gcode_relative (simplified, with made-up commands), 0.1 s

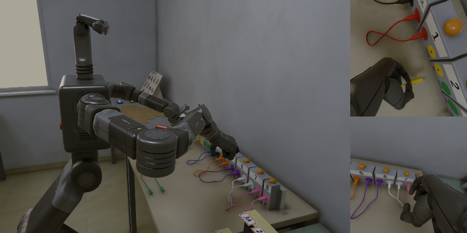R 472 -269 192, 10 30 -95, 94 -34 0, 12, tips 18 27 106, 17 66 108, 6 43 74, -10 40 66, -22 39 59. L 530 226 37, 40 -61 -68, 0 -75 66, 0, tips 16 -37 107, 19 -53 108, 6 -45 63, -10 -43 56, -22 -41 51. Base. Camera -9 -1104 652, 31 90 -30, 95 -32 1

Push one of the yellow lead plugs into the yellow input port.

T1 G91 G1 X0.0 Y0.0 Z0.0 A0.0 B0.0 C0.0 S12.1
T2 G91 G1 X0.0 Y-1.2 Z0.7
